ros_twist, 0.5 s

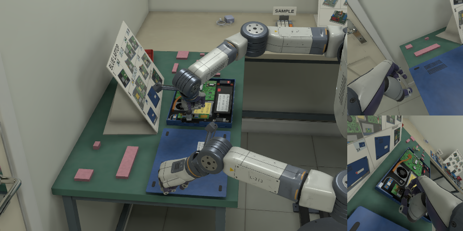R 615 -60 29, -7 0 -100, 0 -100 0, 3, tips 18 34 106, 19 59 108, 7 45 63, -10 42 56, -22 42 51. L 609 367 72, 8 -34 -94, -100 -1 -8, 16, tips 15 -25 124, 15 -69 125, 6 -43 74, -10 -40 66, -21 -39 59. Base. Camera 425 1385 929, 15 -84 -52, -99 -15 -4

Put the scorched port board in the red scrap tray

right_twist: {linear: {x: 0.001, y: 0.000, z: 0.046}, angular: {x: 0.00, y: 0.00, z: 0.00}}
right_gripper: {position: 0.000}
right_thumb: {thumb_x: 0.000, thumb_y: 0.000, thumb_z: 0.000}
right_index: {index_x: 0.000, index_y: 0.000, index_z: 0.000}
right_middle: {middle_x: 0.000, middle_y: 0.000, middle_z: 0.000}
right_ring: {ring_x: 0.000, ring_y: 0.000, ring_z: 0.000}
right_little: {little_x: 0.000, little_y: 0.000, little_z: 0.000}
left_twist: {linear: {x: 0.000, y: 0.000, z: 0.000}, angular: {x: 0.00, y: 0.00, z: 0.00}}
left_gripper: {position: 0.017}
left_thumb: {thumb_x: 0.000, thumb_y: 0.000, thumb_z: 0.000}
left_index: {index_x: 0.000, index_y: 0.000, index_z: 0.000}
left_middle: {middle_x: 0.000, middle_y: 0.000, middle_z: 0.000}
left_ring: {ring_x: 0.000, ring_y: 0.000, ring_z: 0.000}
left_little: {little_x: 0.000, little_y: 0.000, little_z: 0.000}
cmd_vel: {linear: {x: 0.000, y: 0.000}, angular: {z: 0.000}}
